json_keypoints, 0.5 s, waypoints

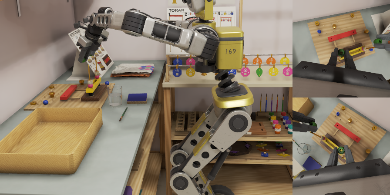R 579 -121 205, 35 39 -85, 75 -67 0, 21. L 588 12 204, 45 -28 -85, -53 -85 0, 21. Base. Camera 174 1798 591, 7 -95 -31, -100 -6 -4
{"right": {"points": [536.9, -168.0, 307.0, 563.9, -107.0, 205.2, 594.5, -134.4, 205.2]}, "left": {"points": [534.6, 45.6, 305.7, 577.4, -5.4, 203.7, 599.0, 29.6, 203.6]}, "base": [0.0, 0.0, 0.000]}

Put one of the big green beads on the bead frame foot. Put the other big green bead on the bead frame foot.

{"right": {"points": [522.9, -178.8, 305.4, 557.2, -124.3, 203.6, 572.9, -138.4, 203.6]}, "left": {"points": [518.2, 54.2, 304.3, 565.8, 11.4, 202.3, 576.8, 28.2, 202.4]}, "base": [0.0, 0.0, 0.001]}
